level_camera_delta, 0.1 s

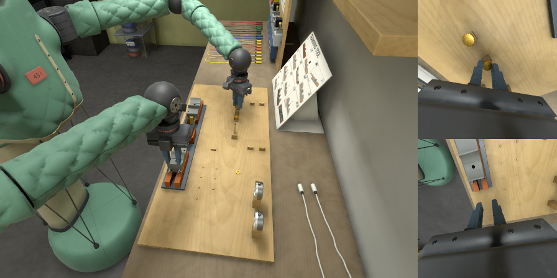R -120 558 530, 0 100 0, 99 0 -14, 21. L 109 664 959, 0 100 0, -58 0 81, 20. Base. Camera 720, -2 67 74, 100 3 0

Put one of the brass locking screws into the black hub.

R500500500 L485474489500500500489
